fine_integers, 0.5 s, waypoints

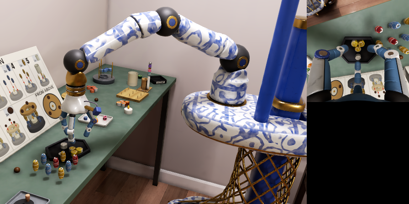R 545 373 857, 0 0 -100, 78 62 0, 54, tips 0 -35 146, 30 18 147, -30 17 146. Base. Camera 159 1282 1405, 14 -91 -39, -98 -19 10
54508,37321,85728,-13627,-28274,39,5365,0,-3504,14644,2985,1763,14664,-3020,1722,14638,0,0,0

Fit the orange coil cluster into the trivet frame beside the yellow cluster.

54894,22582,87911,-21213,-24453,-3824,5779,0,-3654,14644,3135,1813,14664,-3184,1824,14638,0,0,0
